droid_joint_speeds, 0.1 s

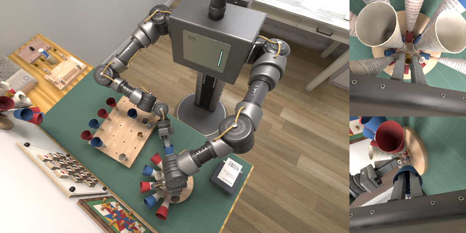R joints 74 24 -103 115 -10 -54 10, 554 28 106, 68 54 -50, -45 -23 -86, 10. L joints 94 4 -115 49 -68 20 79, 674 124 83, 5 -9 -99, -86 -51 0, 14. Torso joints 714. Base. Camera 665 190 925, -32 -25 -91, -49 87 -7

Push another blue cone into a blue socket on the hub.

[-0.05, -0.09, -0.01, -0.18, 0.07, 0.08, -0.07, 0.90, 0.00, 0.00, -0.01, -0.01, 0.00, 0.01, -0.01, 0.92, 0.000, 0.000, 0.000, 0.00]
